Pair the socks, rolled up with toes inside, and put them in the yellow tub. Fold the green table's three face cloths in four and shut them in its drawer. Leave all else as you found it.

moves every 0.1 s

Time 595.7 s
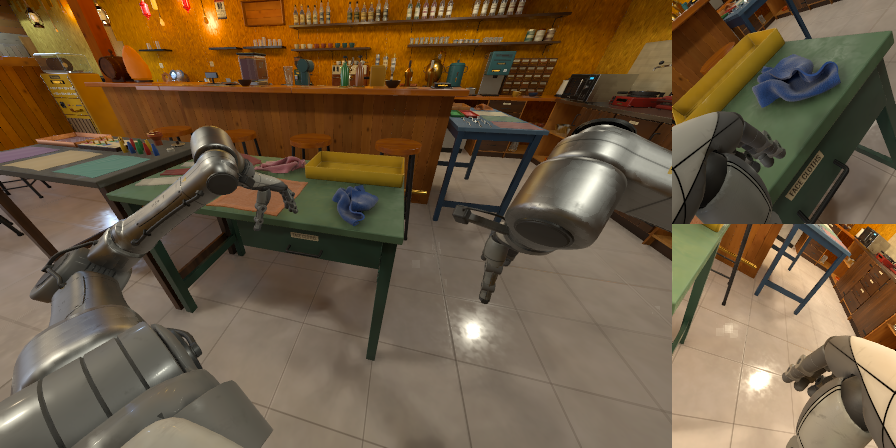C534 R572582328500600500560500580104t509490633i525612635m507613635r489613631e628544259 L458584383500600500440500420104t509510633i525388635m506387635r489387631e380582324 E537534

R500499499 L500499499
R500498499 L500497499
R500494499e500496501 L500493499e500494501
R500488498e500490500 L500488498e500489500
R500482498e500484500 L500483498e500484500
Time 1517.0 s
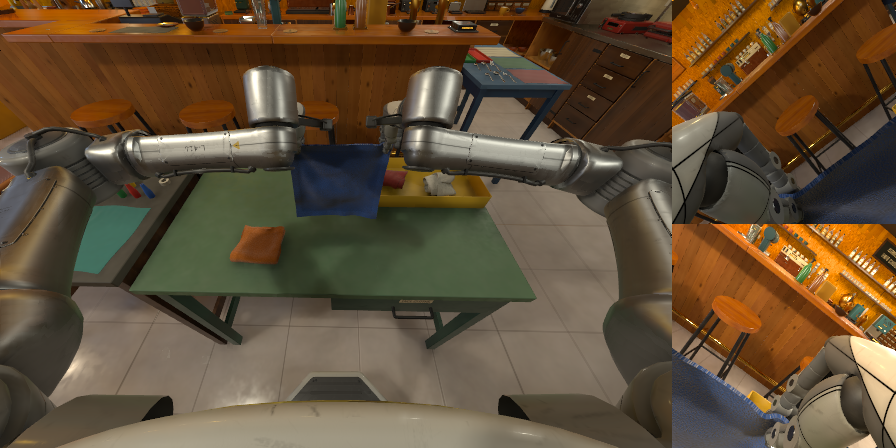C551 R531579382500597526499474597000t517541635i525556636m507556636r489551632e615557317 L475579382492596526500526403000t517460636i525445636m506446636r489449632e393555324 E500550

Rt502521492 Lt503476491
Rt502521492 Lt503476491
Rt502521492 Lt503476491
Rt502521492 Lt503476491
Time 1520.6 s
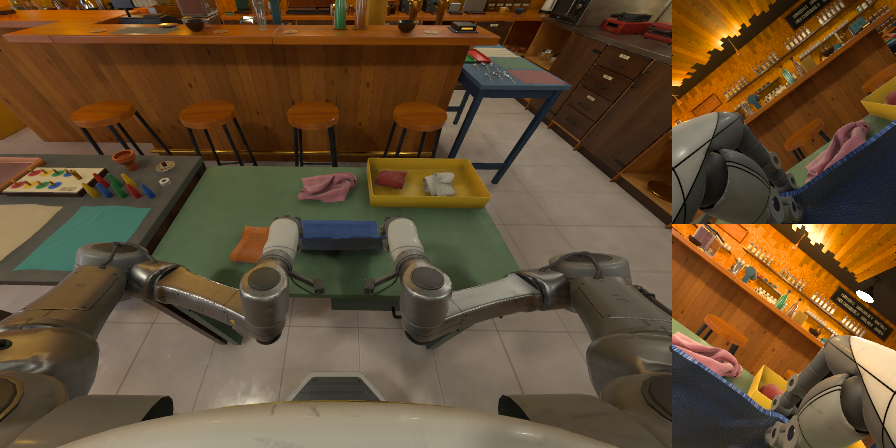C551 R532619337500584554500446584000t517541635i526557636m507556636r489551632e619599297 L474620338500584555500555416000t517459636i525444636m507445636r489449632e388601303 E500550

R499512479503500500500t502521492e498530475 L499512479503500501500t503477491e501531475
R500512479503500500500t502521492e499529471 L500512480503500500500t503477492e501529473
R500512479504500500500t502521492e499527469 L500512479503500500500t503477492e501528471
R500512479504500500500t502521492e499525468 L500512479504500500500t503477492e500526469
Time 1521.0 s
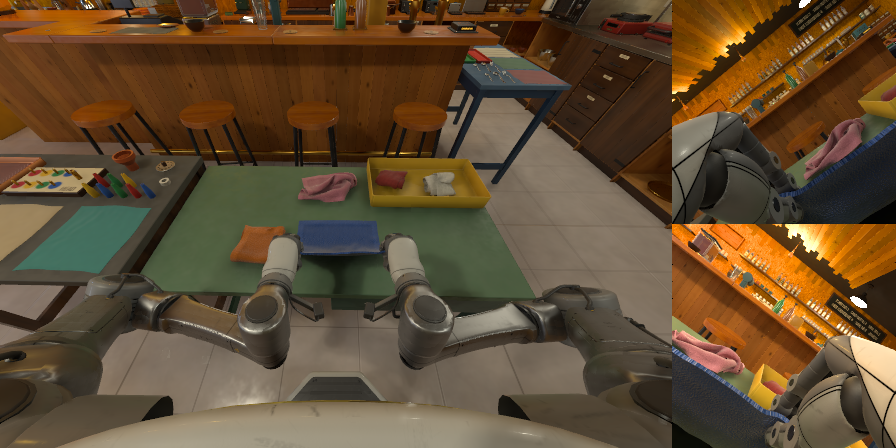C551 R532624329500581558500442581000t517541635i526557636m507556636r489551632e618612285 L474624330499581558500558419000t517459636i525445636m507445636r489449632e389613292 E500550

R500511481503500500500t502521492e499522468 L500511481504500500500t503477492e500523469
R500509484503500500500t502521492e499519470 L500509484503500500500t503477492e499520470
R500506488t502521492e500513478 L499507488502500500500t503477492e499515475
R500505491t502521492e501506488 L499505491t503477492e499511482
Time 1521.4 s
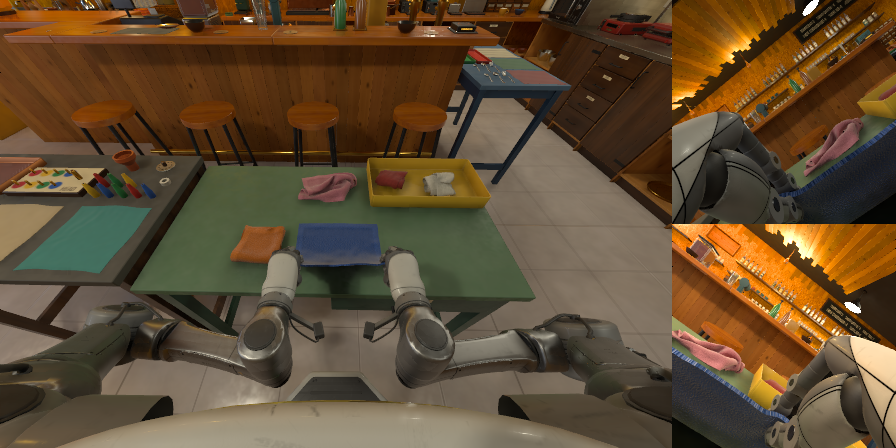C550 R532628324500579561500439579000t517541635i526557636m507556636r489551632e617620274 L474628324499579562500562421000t517459636i525445636m507445636r489449632e389622281 E500550

R500503495501500500500t502521492 L500502495501500500500t503477492e499505490
Rt502521492 L500500498t503477492
Rt502521492 Lt503477492
Rt502521492 Lt503477492
Rt502521492 Lt503477492
Rt502521492 Lt503477492
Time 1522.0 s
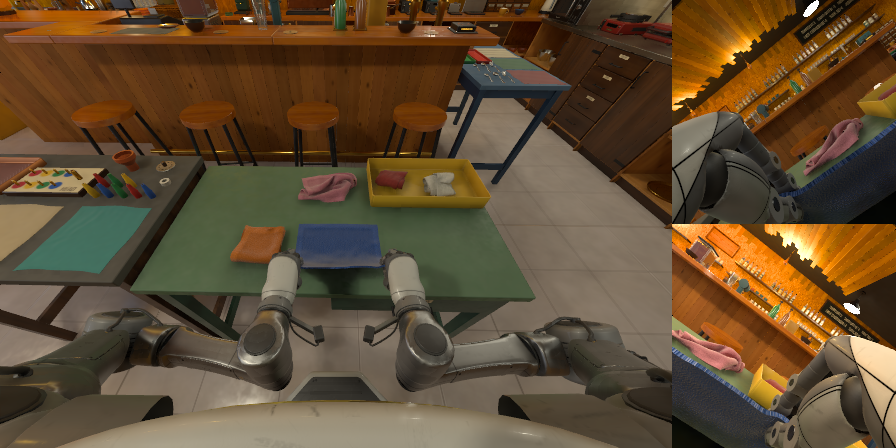C550 R532628323500579562500438579000t517541635i526557636m507556636r489551632e617620272 L474629323499578562500562422000t517459636i525444636m507445636r489449632e389623278 E500550

R500499500499500500500t502521492 L500499500499500500500t503477492
R500498502497500500500t502521492 L500499502497500500500t503477492e500502498
R500498505495500500500t502521492 L499498505495500500500t503477492e501504495
R500498508492500500500t502521492 L499497508492500500500t503477492e503507493
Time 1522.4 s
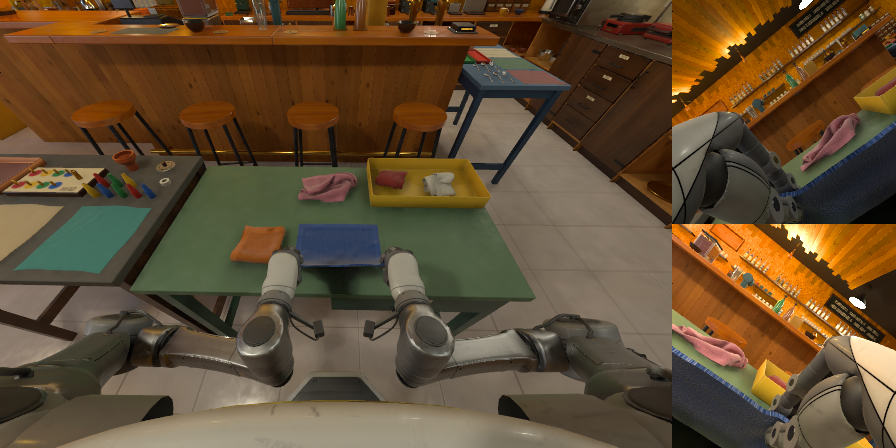C550 R532628325500582557500443582000t517541635i526557636m507556636r489551632e617620274 L474629325499582557500557418000t517459636i525445636m507445636r489449632e390624277 E500550

R500497512489500500500t502521492e496500508 L499496512490500499500t503477492e506506497
R500496515487500500500t502521492e494501508 L499497515487500499500t503477492
R499496516486500500500t502521492e488508502 L499497516486500500500t503477492
R499497517485500500500t502521492e480519494 L499496517485500500500t503477492
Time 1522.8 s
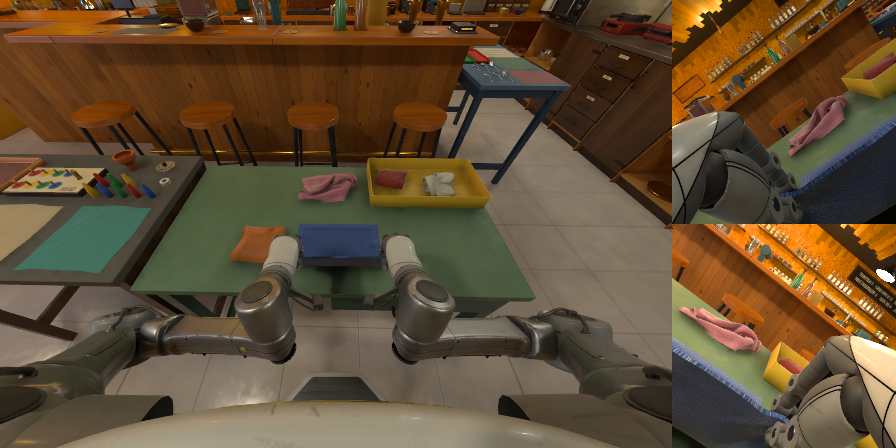C550 R531628331500592540500460592000t517541635i526556636m507556636r489551632e614621276 L474628331500591541500541409000t517459636i525445636m507445636r489449632e392625279 E500550

R500498517485500500500t502521492e478518498 L499496517485500500500t503477492
R500498516485500500500t502521492 L499497516485500500500t503477491
R500497517485500500500t502521492 L498498517485500500500t503477491
R500498517485500500500t502521493 L498498517485500500500t503477491
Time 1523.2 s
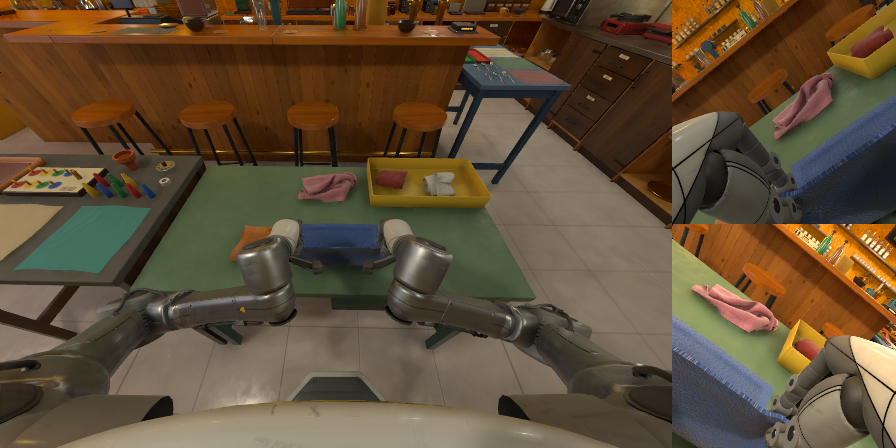C551 R531628337500598519500481598000t517541635i525556636m507556636r489551632e607624280 L473628337500598519500519402000t517459636i525445636m506446636r489449632e395622287 E500550

R499498517485501500500t502521493 L499498517485500500500t503476491
R499498517485501500500t502521493 L499498517485500500500t503476491
R499498518485500500500t502521492 L499499517485500500500t503476491
R499499518485500500500t502521492 L498499518485500500500t503476491
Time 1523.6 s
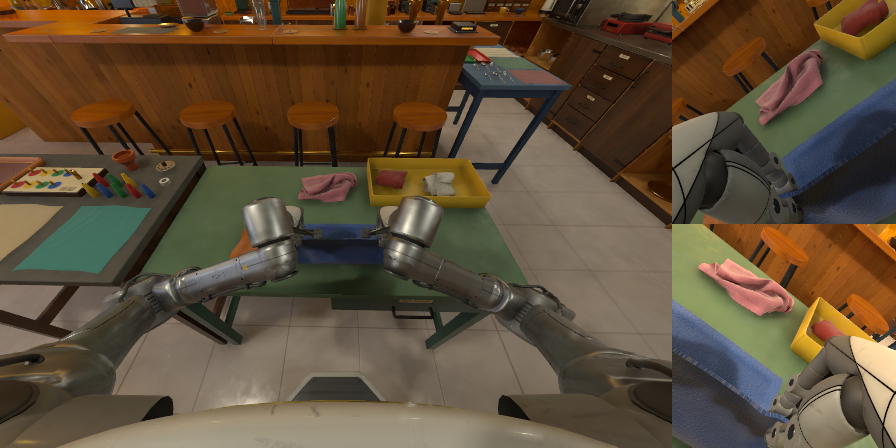C551 R531628343500600496500504600000t517541635i525556636m507556636r489551632e602621289 L473628344500600497500497400000t517460636i525446636m506446635r489449632e399618294 E500550

R500500518485500500500t502521492e493486523 L499500518485500500500t503476491e506486519
R500503519485500500500t502521492e499480524 L499502519485500500500t503476491e501480522
R500505520485500500500t502521492e503476525 L499506520485500500500t503476491e497475523
R499508520485500500500t502521492e503475524 L499508520485500500500t503476491e496474522
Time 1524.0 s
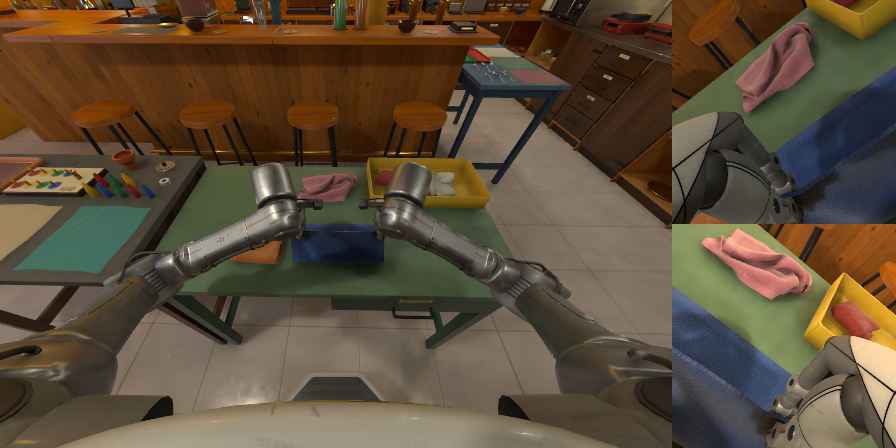C551 R531629351500597474500526597000t517540635i525556636m507555636r489551632e600614298 L473630351500597475500475403000t517460636i525446636m506446635r489449632e400611302 E500550

R499509520486500500500t502522492e502475523 L498510520485500500500t503476491e497474521
R500511520486500500500t503522492e501475522 L498511520485500500500t503476491e499474521
R500512519487500500500t503522492e500475521 L498511520486500500500t503476491e501475520
R500513519489500501500t503522492e499476519 L498512520489499500500t503476491e503478517
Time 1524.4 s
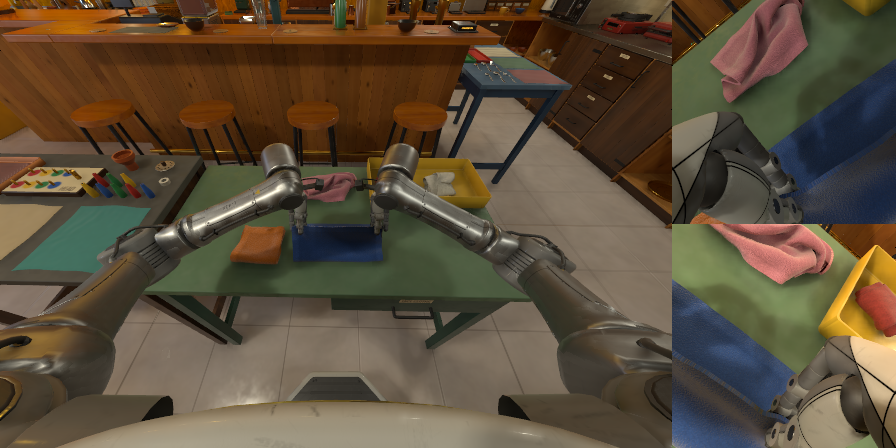C551 R530634358501589455500545589000t517540635i525556636m507555636r489551632e600604308 L473634358500589455500455411000t517460636i524446636m506446635r489449632e399601310 E500550

R500514519490501501500t503522492e497478517 L498514519491499500500t503476491
R501515519491501500500t503522492e493482516 L498516519491500500500t503476491
R501517519491500500500t503522492e488488514 L499517519491500500500t503476491
R500518519491500500500t503522492 L499517519491500500500t503476491
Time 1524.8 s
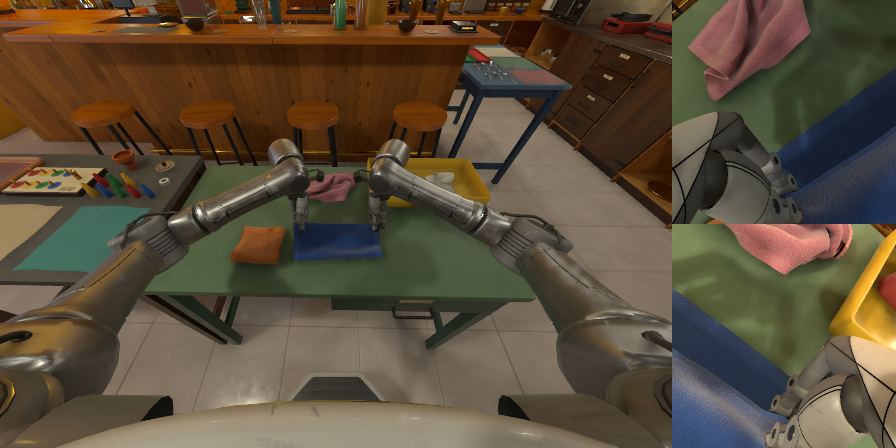C551 R530640366500581442500558581000t517540635i525556636m507555636r489551632e598597314 L473640366500582442500442418000t517460636i524446636m506446635r489449632e404597315 E500550

R500516518492500500500t503522492 L498516518492500500500t503476491
R500514515493500500500t503522492 L498514515493500500500t503476491
R500511512495500500500t503522492 L498511512495500500500t503476491
R500508508496500500500t503522492 L499508509496500500500t503476491
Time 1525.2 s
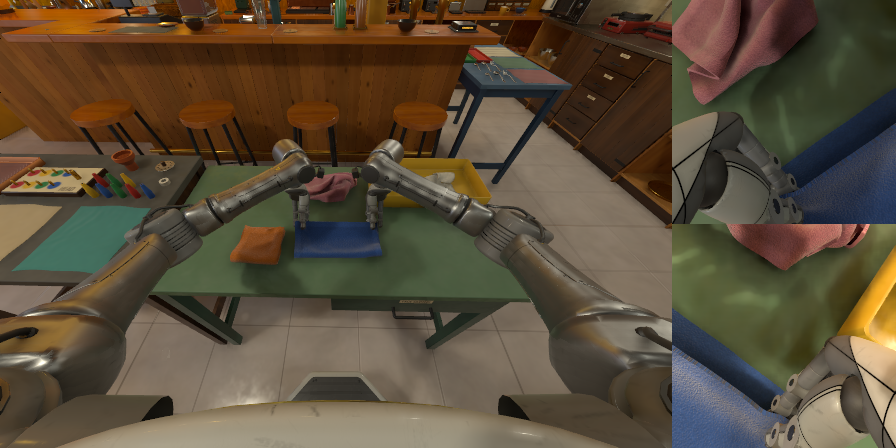C551 R530646371500575434500566575000t517540635i525556636m507555636r489551632e590595318 L472646372500575434499434425000t517460636i524446636m506446635r489449632e411596319 E500550

R501504506t503522492 L499504506t503476491
R500502502t503522492 Lt503476491
Rt503522492 Lt503476491
R500499498500500500500t503522492 Lt503476491
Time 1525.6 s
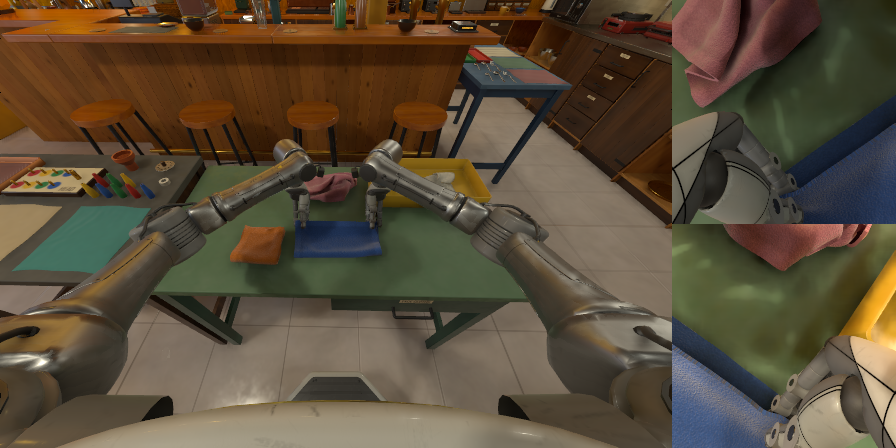C551 R530647373500574433500567574000t517540635i525556636m507555636r489551632e588595319 L472647373500574433499433426000t517460636i524446636m506446635r489449632e413595320 E500550

R501499499t503522492 Lt503476491
Rt503522492 Lt503476491
R501500500501500500500t503522492 L500500500t503476491
R503501502503501499500t503522492 L502502502502500501500t503476491
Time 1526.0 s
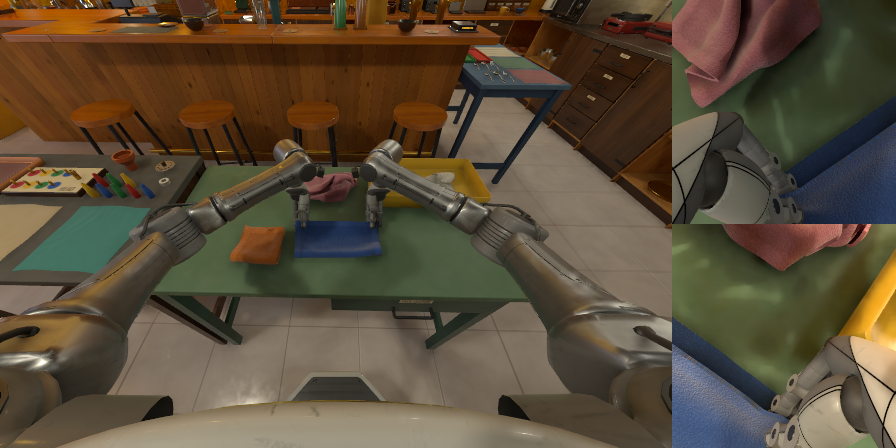C551 R530647373500575433500567575000t517540635i525556636m507555636r489551632e588595319 L472647373500575434500434425000t517460636i524446636m506446635r489449632e413595320 E500550

R504502503506501499500t502521493i497487495m500494497 L503502503506500501500t503477492i498511496r500499500
R503501503510500500500t501513495i498493497m500498498r500504500 L502502503510500501500t502485495i499505498m500500499r500496500
R502500501513500500500t501507498i499499499m500501499r500506500 L500501501513500500500t501492497i500500499m500499500r500495500
R501500501514500500500t500499499i500508500m500506499r500509500 L500500500514500500500t500499498i500494500m500494500r500492500
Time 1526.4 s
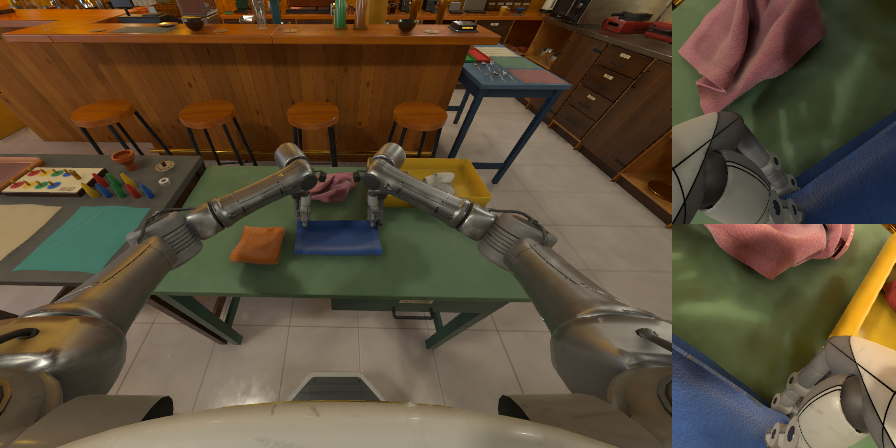C551 R531648375500584445501555584000t517541635i525558636m507557636r489556631e592596317 L473648375500584445500445416000t517461636i525446636m506445635r489445631e411597318 E500550

R501500500514500500500t500502500i499502499m500502500r500504500 L501500500514500500500t501495499i500496500m500497501r500497500
R500500500514500500500t500498500i499504499m499505500r500505500 L501500501514500500500t501498499i500493499m500494501r500496500
R500500500514500500500i500501499m500502500 L501500501514500500500t500498499i499496498m500498500
R499499501514500500500t499495499i500504500m500505500r500506500 L500500500514500500500t500503499i499493498m500495500r500495500
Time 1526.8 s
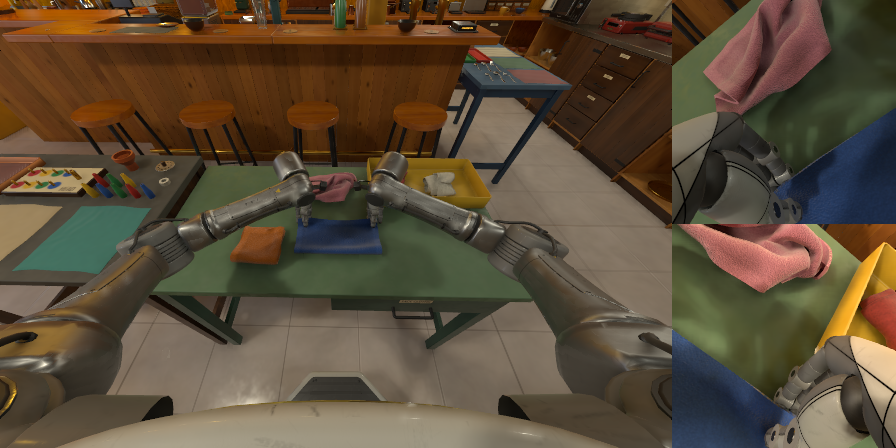C551 R531649376500593463501537593006t517540635i525562635m507562635r489562631e597600312 L473649377499593463501463407002t517458634i525439634m506440635r489440631e406600314 E500550

R500499500514500500500t500498499i500501500m500501500r500502500 L500500500514500500500t500502500i500499500m500499500r500498500
R500499500514500500500t499496500i500504500m500504500r500504500 L501499499514500500500t499505500i500497501m500496500r500496500
R500500499514500500500t500498500i500502500m500502500r500502500 L501499499514500500500t499505500m500496500r500496500
R499499499514500500500t499495500i500505500m500505500r500505500 L501500499514500500500t499507500i500495501m500493500r500493500
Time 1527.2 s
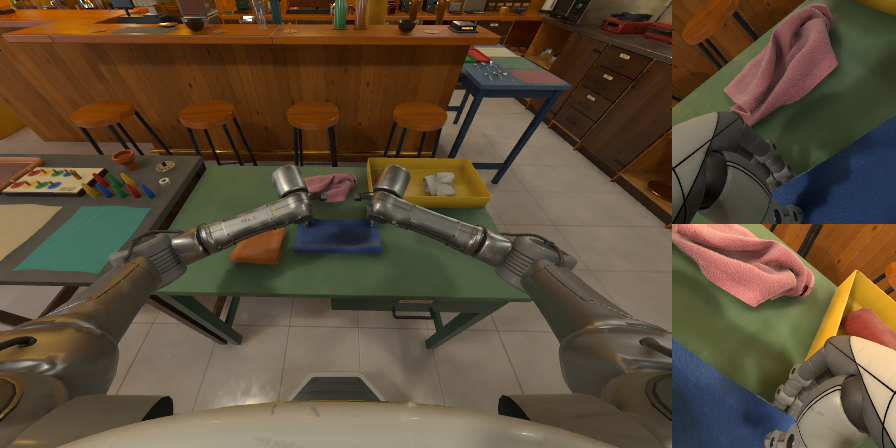C551 R531649378500598482501518598013t516536634i525565635m507566635r489566631e601603307 L473649378499598482501482402012t516463634i524435635m506435635r489435631e402604310 E500550

R499500499514500500500t500498500i500502500m500502500r500502500 L500499499514501500500t500503500i500499500m500498500r500498500
R499499499514500500500t499495500i500505500m500505500r500505500 L500499499514500500500t499504500i500496500m500497500r500496500e492507490
R500499499514500500500t500498500i500502500m500502500r500502500 L500499499514500499500i500498500r500498500
R500498499514500500500t499495500i500505500m500505500r500505500e506508489 L501499499514500499500t499505500i500494500m500495500r500495500
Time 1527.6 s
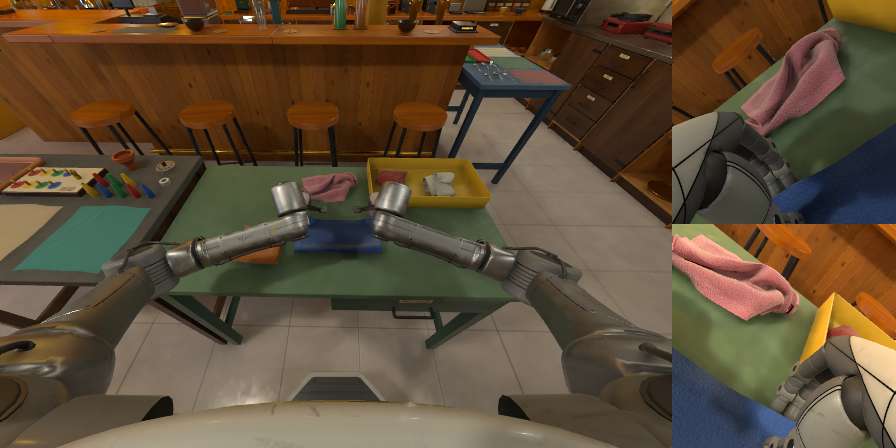C551 R531648379500600502501498600022t515531634i525570635m507570635r488571631e604608302 L474649379500600502500502400021t515468634i525431635m506431635r489430631e399607305 E500550

R500498498514500500500t500498500i500502500m500502500r500502500 L501498499514500500500t500502500i500498500m500498500r500498500
R500498498514500500500t499495500i500505500m500505500r500504500 L500498498514500500500t499505500i500496500m500495500r500496500
R500499498512500500500t499492500i500507500m500507500r500506500 L500499498512500500500t499508500i500494500m500493500r500493500
Rt498491500i500507500m500507500r500507500 Lt498511500i500492500m500492500r500492500
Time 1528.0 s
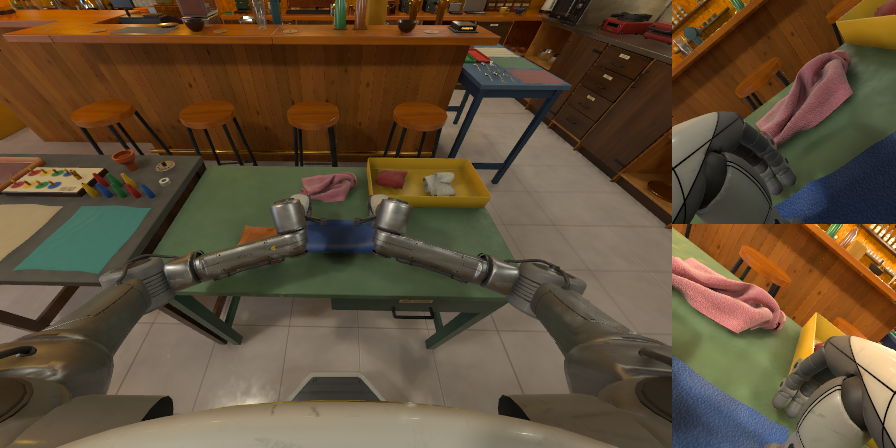C551 R531648379500598520501480598035t514525634i525577635m507577635r488577631e606611297 L474648380500598520500520402034t514474634i525425635m507424635r489423631e397612300 E500550

R499500500502500500500t499492500 Lt498510500
Rt499494500
R500500499t499495500 Lt499505500
hold
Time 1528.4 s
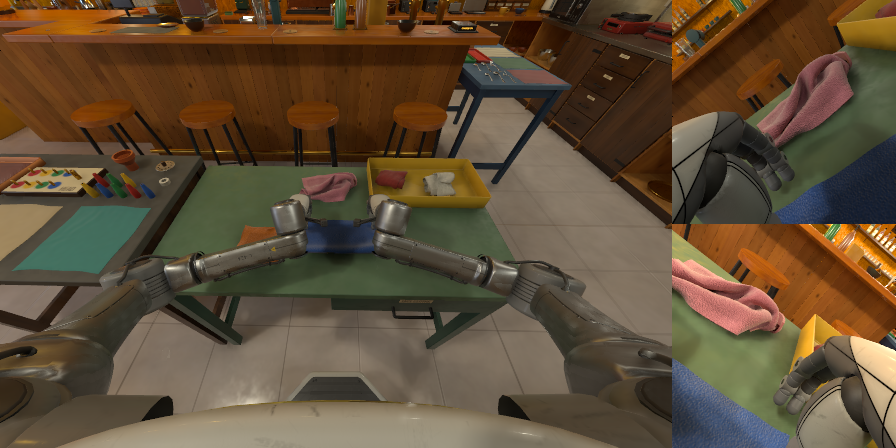C551 R531648379500598521501479598043t514520634i525579635m507580635r488580631e606612297 L474648380500598520500520402043t514479634i525420635m507420635r489420631e397612300 E500550

hold
Rt500498500
hold
R500500499 Lt500502501
R500501498501499500500t500499500 L499501498
Rt500499501 L499502498501501500500
R500502497t500499501 L499502498t500502500
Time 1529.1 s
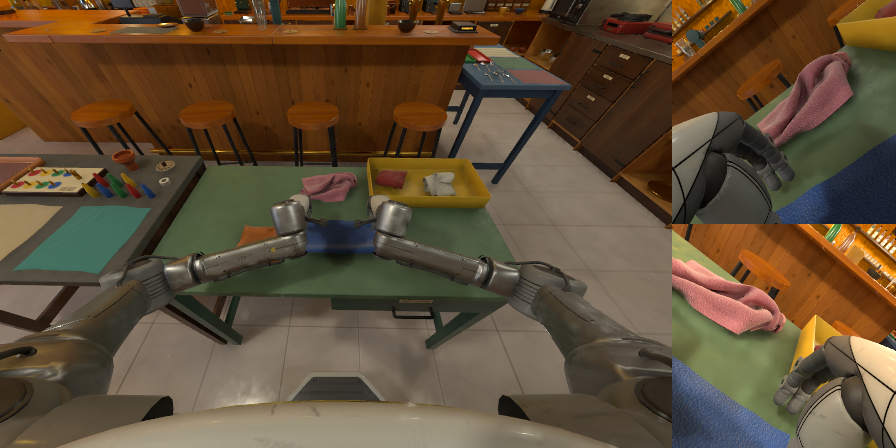C551 R531648379500598521500479598042t514521634i525579635m507580635r488580631e606612296 L474648380500598521500521402042t514479634i525420635m507420635r489420631e397612300 E500550

R502502496t500499501 L501502498500501500500
R504502494 L503502499500501500500
R507501491501502500500 L507502499500503500500
R510501488 L510502499500504500500t500502501
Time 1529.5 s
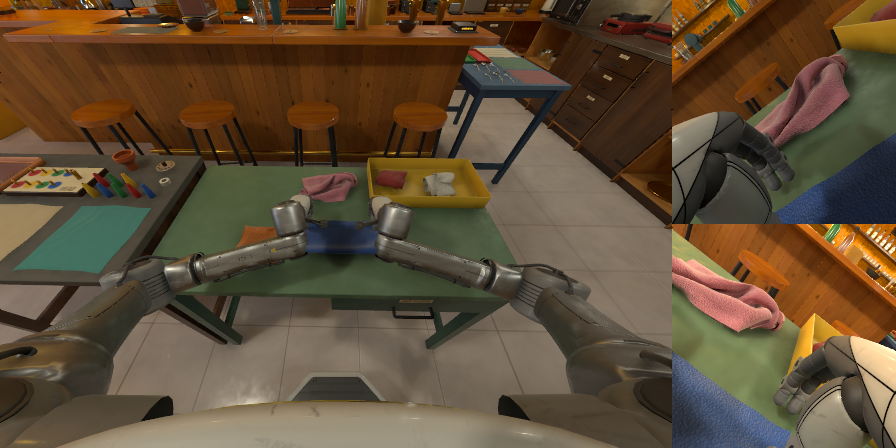C551 R532648377500598521501479598039t514524634i525579635m507580635r488580631e607613295 L475648380500598521497521402042t514479634i525420635m507420635r489420631e397612300 E500550

R513501485501503500500t499495501 L513502499500505500500
R515501483501503500500e512501487 L517502500500506500500
R515501481501503500500e513501486 L519502501500506500500
R516502481501503500500t499494500e512502485 L519502501500506500500t500502500
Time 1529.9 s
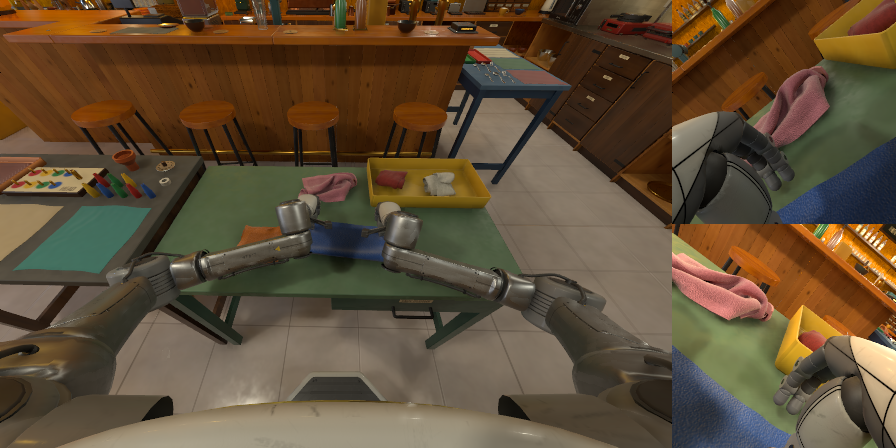C551 R537648371501597523505477597040t514523634i525579635m507580635r488580631e612613289 L481648380502598521490521403042t514479634i525420635m507420635r489420631e400612302 E500550

R516501481501504500500e511503484 L520502501500507499500t500501500
R515501481502504499500e511503483 L521502501501507499500
R515501480502504499500t499494500e511502483 L522502501501507500500
R516502480502504499500 L523502502501508500500
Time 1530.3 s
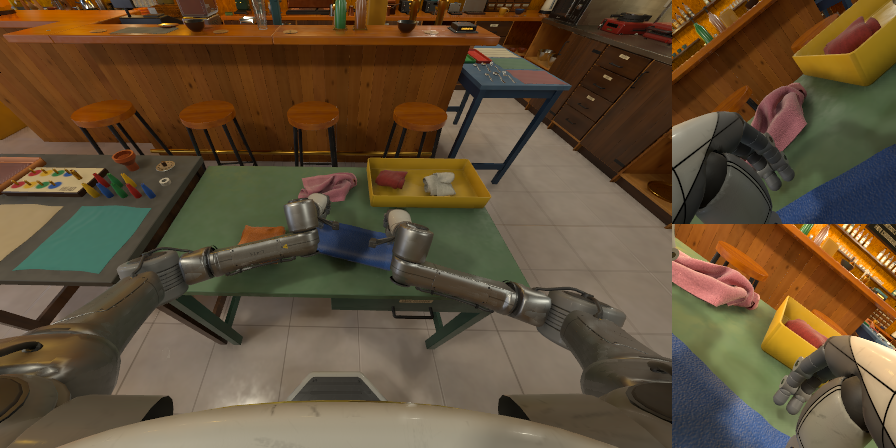C551 R543648363502597525510475596041t514522634i525579635m507580635r488580631e617614283 L490648381504598521480521404042t514479634i525420635m507420635r489420631e404611305 E500550

R516501481501504500500 L524502502501508499500e511496509
R515501482501504500500t499495501 L524502502500508499500e512496509
R514501482502503499500 L523502502500507499500e513497509
R513501482502503499500 L524502502501507499500t500500501
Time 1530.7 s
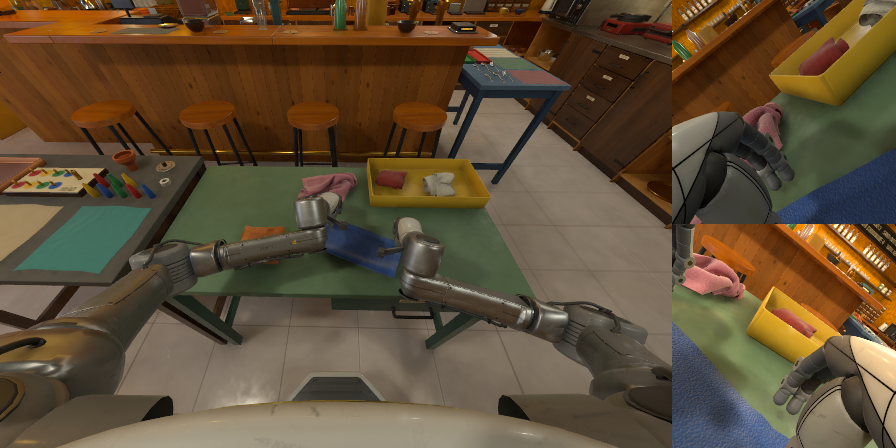C551 R549648356504596527515473595042t514522634i525579635m507580635r488580631e621615276 L499648382506598520470521407042t514479634i525420635m507420635r489420631e408609309 E500550

R512502483501503499500 L523502502501507500500t500500501
R512502483501504499500 L524502501500507500500t500499500
R512502484501504499500 L523502502500507499500
R511502484502503499500 L524502501501507499500
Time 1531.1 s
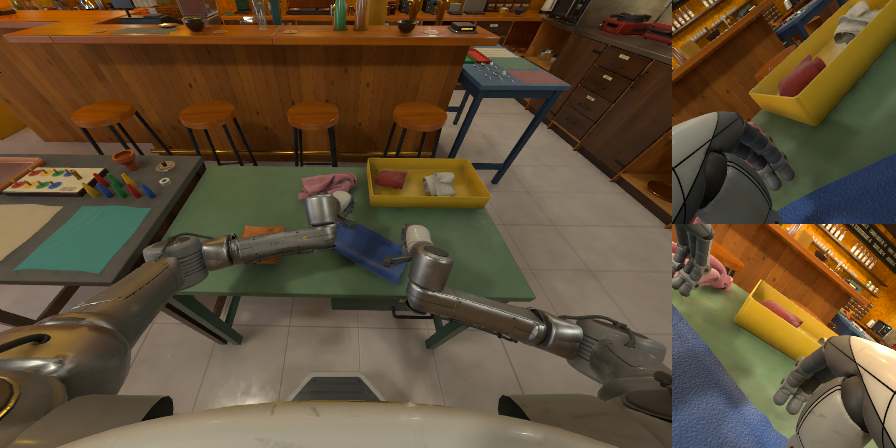C550 R554647350506596529520471594041t514522634i525579635m507580635r488580631e624616269 L509648383508598519460521411041t514478634i525420635m507420635r489420631e414608313 E500550

R511501485502503499500 L523502501501507499500
R510502485501503499500e507498489 L523502500501507499500t500501500
R509502486501503500500 L523502500501507499500
R509502486501503499500 L523502500500506499500
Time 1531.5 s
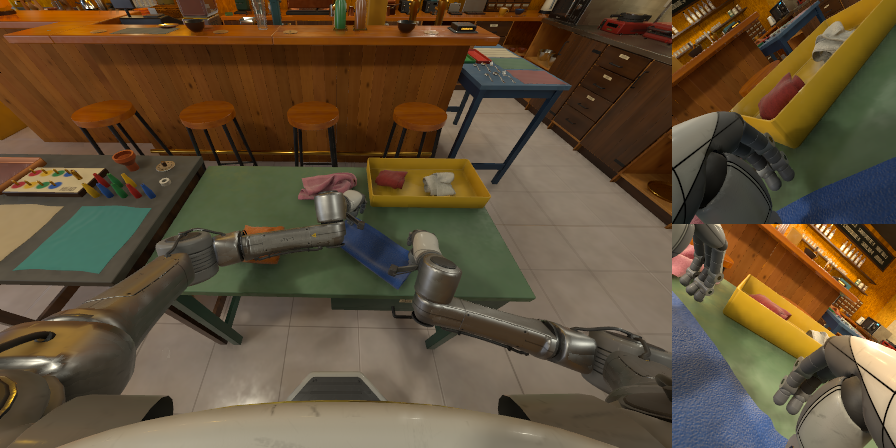C550 R558647344507595530523469592041t514523634i525579635m507580635r488580631e626615264 L518648383511598519452522415041t514478634i525420635m507420635r489420631e420607315 E500550

R510501487501504499500t499493501 L524502500500506499500e516495508
R509501487501503499500 L523502500501507499500e516495507
R508502487502503499500 L523502500501507500500
R508502487502503499500 L523502499500506499500
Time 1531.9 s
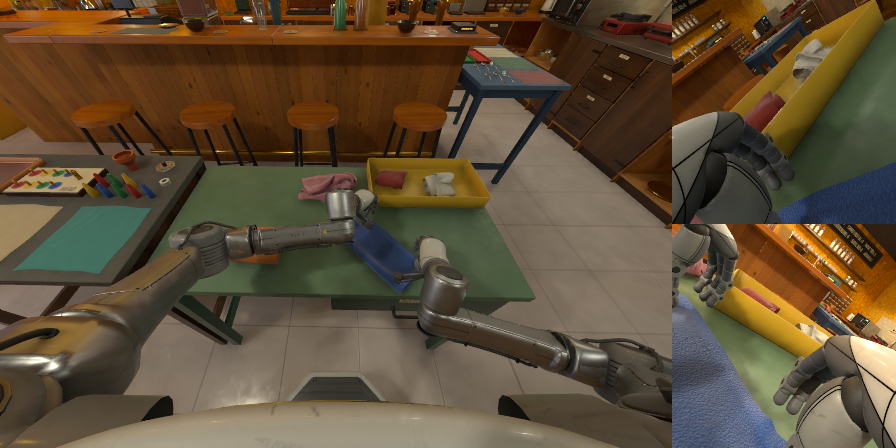C550 R561647340509594532527467590041t514522634i525579635m507580635r488580631e628616259 L528648383512598519444522420042t514478634i525420635m507420635r489420631e426604318 E500550

R508502488501503499500 L523502499500506499500
R508502489501503499500t499493500 L523502499501506499500
R507502489501503499500 L524502499501506499500
R507502489501503499500t499492500 L524502498501506499500
